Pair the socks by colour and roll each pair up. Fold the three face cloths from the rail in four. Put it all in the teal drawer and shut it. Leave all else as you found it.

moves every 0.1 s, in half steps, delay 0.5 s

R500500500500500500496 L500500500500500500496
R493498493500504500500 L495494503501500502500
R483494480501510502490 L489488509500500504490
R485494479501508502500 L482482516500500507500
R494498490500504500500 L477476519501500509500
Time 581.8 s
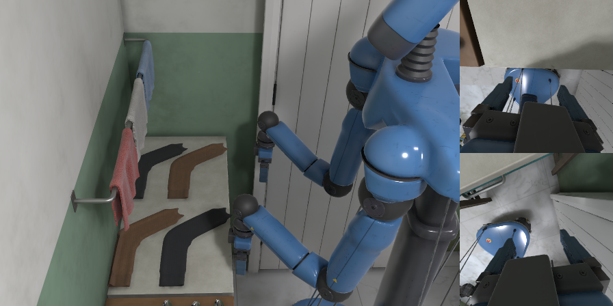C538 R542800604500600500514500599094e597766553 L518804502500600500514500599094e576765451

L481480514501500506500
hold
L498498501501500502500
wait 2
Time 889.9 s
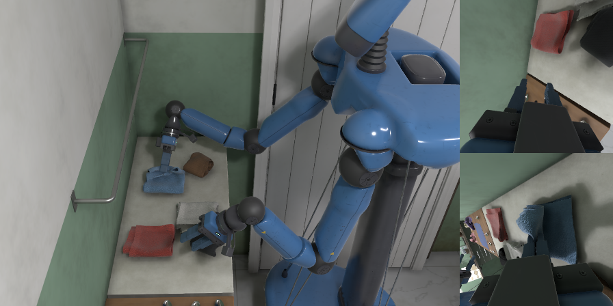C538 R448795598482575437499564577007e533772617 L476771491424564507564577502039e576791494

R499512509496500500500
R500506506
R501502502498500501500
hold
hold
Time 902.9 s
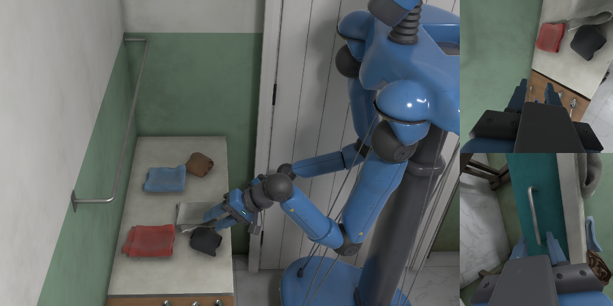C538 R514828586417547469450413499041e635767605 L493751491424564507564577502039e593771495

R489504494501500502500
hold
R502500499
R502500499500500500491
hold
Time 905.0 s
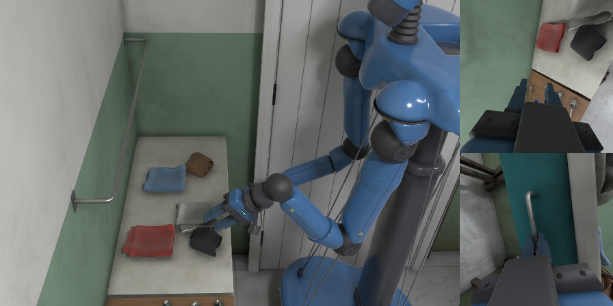C538 R505833580416545469453412499010e625770607 L493751491424564507564577502039e593771495

R540500503499500492500
R542500502499500492500
R548500502499500492500
R555502501498500490500
R559502502499500487500
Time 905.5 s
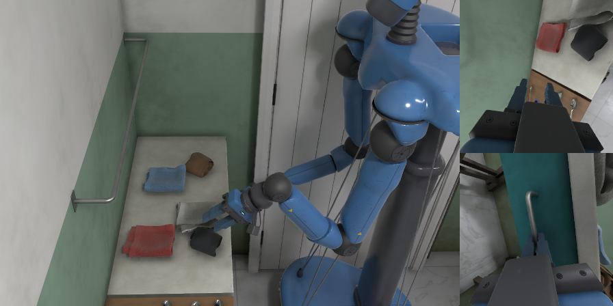C538 R508833580417546469452412499010e627769607 L493751491424564507564576502039e593771495

R564502502498500486500
R564502502498500486500
R564502502498500486500
R562502503498500484500
R561502501498500484500
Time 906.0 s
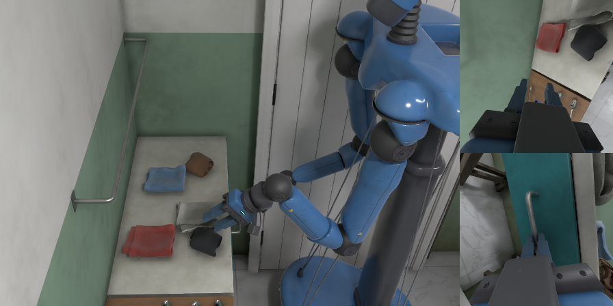C538 R517833580420552470446416498010e635767609 L493751491424564507564576502039e593771495

R557502502498500486500
R555504501499500487500
R546504501498500490500
R539504501498500490500
R529504501
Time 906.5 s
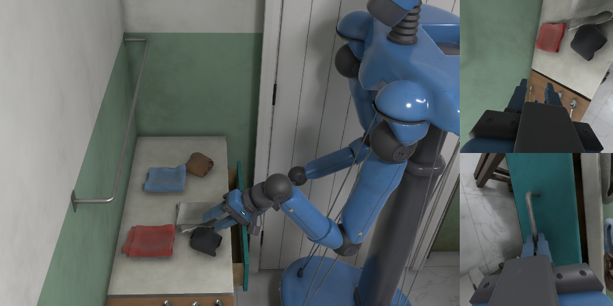C538 R531833581426561470437422498010e645763612 L493751491424564507564576502039e593771495

hold
hold
hold
R518504501498500494500
R524504501
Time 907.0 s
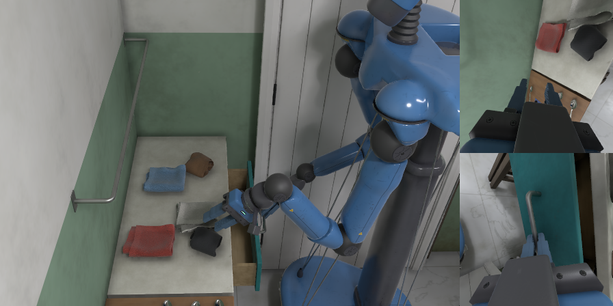C538 R541833581431566470431428498010e651759615 L493751491424564507564577502039e593771495

R529504501498500494500
R529504501500500494500
hold
hold
hold
R522504502499500492500
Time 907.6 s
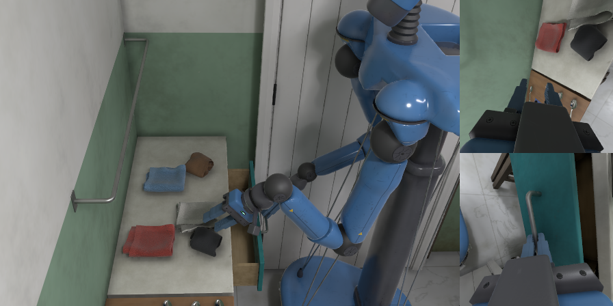C538 R542833581432567470430429498010e652759616 L493751491424564507564576502039e593771495

R533504501497500488500
R538504502499500487500
R535504501499500487500
R527504502
hold
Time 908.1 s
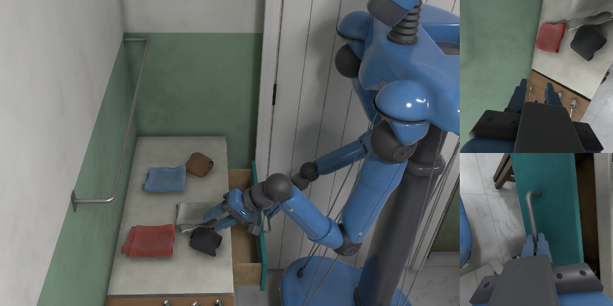C538 R544833581433568470429429498010e653758617 L493751492424564507564577502039e593771495

R515504500
hold
hold
R522504502499502492500
R533506501500502489500
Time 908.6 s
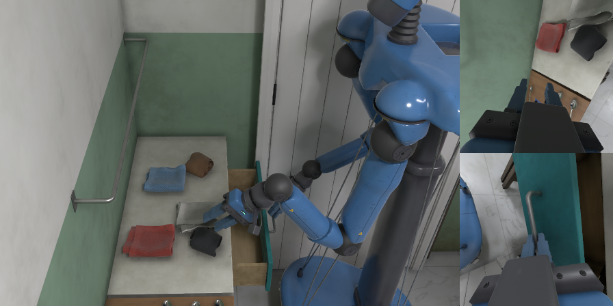C538 R549833581438572470425434498010e655756619 L493751491424564507564577502039e593771495

R538506502499500487500
R535506501499500487500
R529506501
hold
hold
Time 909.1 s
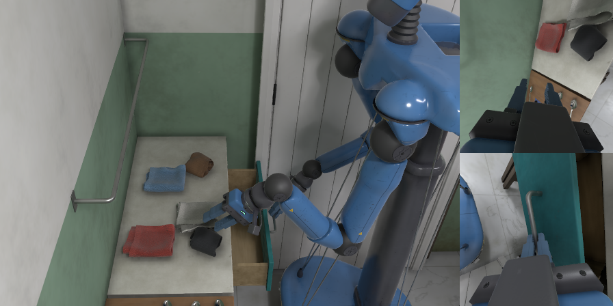C538 R550833581439573470424435498010e656756619 L493751492424564507564576502039e593771495

hold
R522506500499500492500
R532506500497500488500
R538506502498500486500
R537506500498500486500
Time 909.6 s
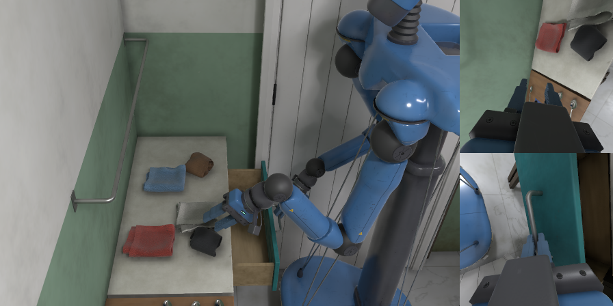C538 R555834581442576470421439498010e657754622 L493751491424564507564577502039e593771495

R529506501
hold
hold
R524506501497500493500
R532506500495498489500
R537508500494498485500
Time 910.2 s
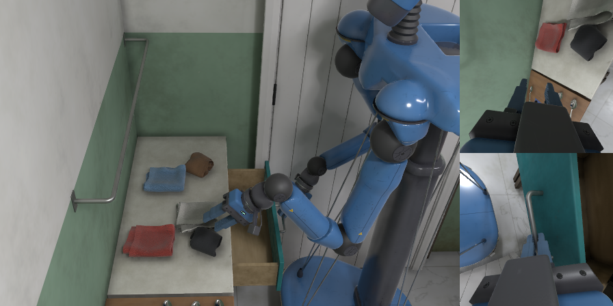C538 R559834581447579470417444498010e658753624 L493751491424564507564577502039e593771495

R536508498492498486500
R530506499
hold
hold
hold
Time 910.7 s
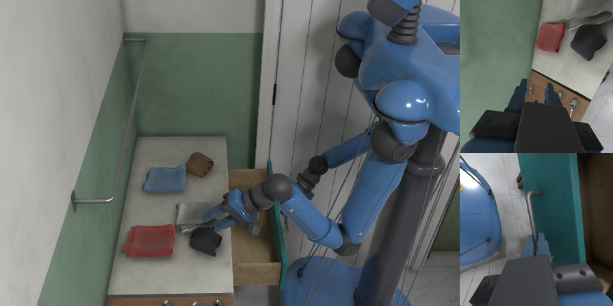C538 R562834581450581469416446497010e660752623 L493751491424564507564576502039e593771495

R522508500497500493500
R530508500495498489500
R537508500492498486500
R536508498493500488500
R528508499496500491500
